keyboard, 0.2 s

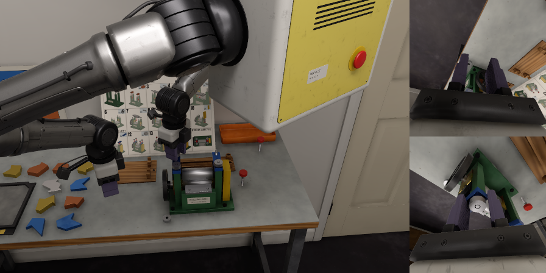R -92 651 849, 0 100 0, 54 0 84, 32. L -257 641 688, 0 100 0, -39 0 92, 31. Base. Camera 830, 0 57 82, 100 1 0

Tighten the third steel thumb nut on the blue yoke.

R> q22
